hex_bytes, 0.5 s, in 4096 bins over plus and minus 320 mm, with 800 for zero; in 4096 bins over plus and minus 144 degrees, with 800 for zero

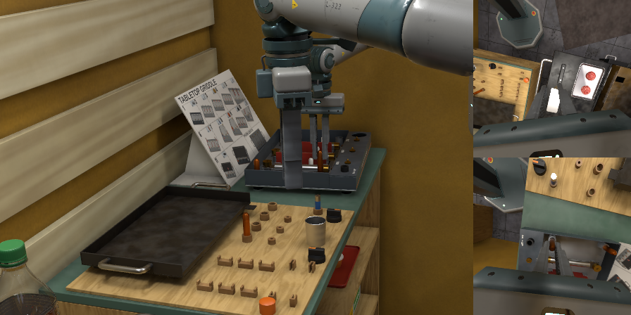R 194 559 1702, 0 100 0, -96 0 28, 15. L 62 329 908, 0 100 0, 3 0 -100, 28. Base. Camera 1528, -2 31 95, 100 6 0

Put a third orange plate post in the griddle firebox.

80180184B800800800FFF800800800800800800C8D800800800
